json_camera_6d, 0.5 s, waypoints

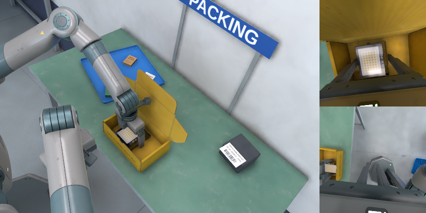R -237 208 793, -7 67 74, -72 48 -50, 26. L -121 125 1191, -2 56 83, 68 62 -40, 117. Base. Camera 1827, 12 -63 -77
{"right": {"position": [-0.237, 0.208, 0.793], "rotation": [0.687, 0.570, -0.450, -0.723, 0.476, -0.501], "gripper": 0.026}, "left": {"position": [-0.121, 0.125, 1.191], "rotation": [0.737, -0.552, 0.390, 0.676, 0.619, -0.401], "gripper": 0.117}, "base": [0.000, 0.000, 0.000]}

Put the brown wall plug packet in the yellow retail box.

{"right": {"position": [-0.237, 0.208, 0.793], "rotation": [0.687, 0.570, -0.451, -0.723, 0.476, -0.501], "gripper": 0.026}, "left": {"position": [-0.119, 0.060, 1.126], "rotation": [0.728, -0.561, 0.394, 0.685, 0.613, -0.394], "gripper": 0.117}, "base": [0.000, 0.000, 0.000]}
